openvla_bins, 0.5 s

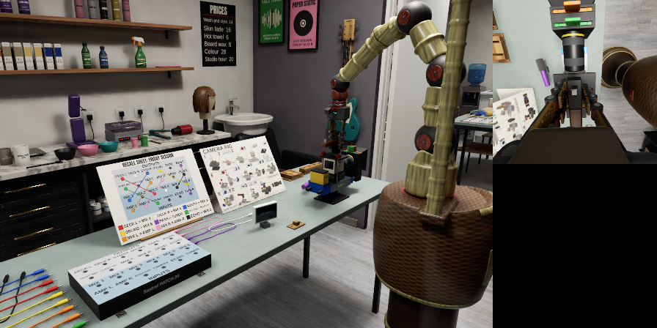R 417 -90 1673, 2 96 28, 70 19 -69, 28. Base. Camera 629, -1 -96 -27

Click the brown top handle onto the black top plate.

128 138 130 128 128 128 34 128 128 128
